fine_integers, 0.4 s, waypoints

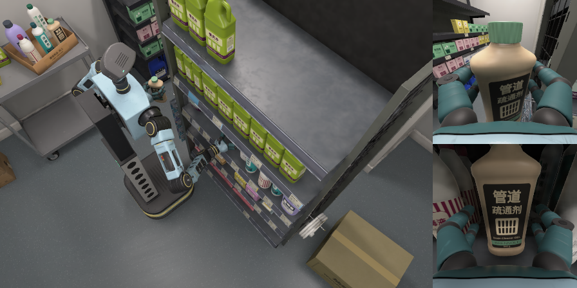R 439 -363 95, 100 -4 0, -4 -100 0, 98, tips 18 -57 131, 19 57 131, -19 57 131, -19 -57 131. L 286 190 135, 96 28 0, 28 -96 -1, 79, tips 19 48 131, 19 -47 131, -19 -47 131, -19 47 131. Base. Camera -176 -1018 1655, 28 39 -88, 77 -63 -3
43871,-36265,9546,22041,-528,21964,9814,1830,-5693,13080,1857,5741,13119,-1857,5724,13131,-1857,-5695,13146,28589,19044,13520,-20677,-2895,-20651,7873,1909,4758,13059,1857,-4736,13129,-1857,-4727,13139,-1857,4741,13116,0,0,0

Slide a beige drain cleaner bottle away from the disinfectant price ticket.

30319,-35641,10590,21988,-478,22024,9789,1824,-5692,13077,1857,5717,13123,-1857,5700,13135,-1857,-5704,13147,27922,9049,13701,-23280,2583,-23181,6393,1943,1965,12856,1757,-925,12628,-1957,-926,12641,-1957,1039,12519,2,-11,0
